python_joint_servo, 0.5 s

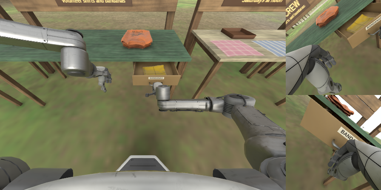R joints 51 42 -79 114 7 -78 93, 631 -93 664, 21 0 -98, 98 0 21, 2, tips 17 41 134, 25 60 135, 6 60 135, -11 60 131. L joints 107 74 -104 127 -115 59 -96, 524 205 853, 0 0 -100, -100 2 0, 55, tips 13 -15 134, 25 -86 135, 6 -86 136, -11 -87 131. Torso joints 543. Base. Head 0 50. Camera 131 1 1237, 64 0 -77, 0 -100 0
right.servo_j([0.889, 0.733, -1.378, 1.982, 0.118, -1.368, 1.617])
right.gripper.move(0.002)
right.move_thumb(0.017, 0.041, 0.134)
right.move_index(0.025, 0.060, 0.135)
right.move_middle(0.006, 0.060, 0.135)
right.move_ring(-0.011, 0.060, 0.131)
left.servo_j([1.872, 1.297, -1.810, 2.220, -2.012, 1.031, -1.675])
left.gripper.move(0.055)
left.move_thumb(0.013, -0.015, 0.134)
left.move_index(0.025, -0.086, 0.135)
left.move_middle(0.006, -0.086, 0.136)
left.move_ring(-0.011, -0.087, 0.131)
torso.move(0.543)
base.move(0.000, 0.000, 0.000)
head.move(0.001, 0.872)

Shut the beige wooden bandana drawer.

right.servo_j([0.937, 0.716, -1.368, 1.867, 0.177, -1.282, 1.589])
right.gripper.move(0.006)
right.move_thumb(0.017, 0.041, 0.135)
right.move_middle(0.007, 0.068, 0.138)
right.move_ring(-0.011, 0.061, 0.131)
left.servo_j([1.872, 1.297, -1.810, 2.219, -2.011, 1.030, -1.676])
left.move_thumb(0.012, -0.015, 0.134)
left.move_middle(0.007, -0.087, 0.135)
